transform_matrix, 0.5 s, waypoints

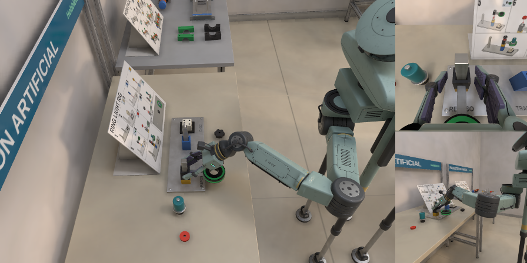R 796 100 942, 78 -5 -62, -6 -100 0, 58. Camera 759 851 1979, -1 -67 -74, -100 6 -4
matrix: 0.621 -0.064 0.781 0.796 -0.043 -0.998 -0.047 0.100 0.782 -0.004 -0.623 0.942; gripper: 0.058

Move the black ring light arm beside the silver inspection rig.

matrix: 0.620 -0.064 0.782 0.807 -0.043 -0.998 -0.048 0.099 0.783 -0.004 -0.621 0.931
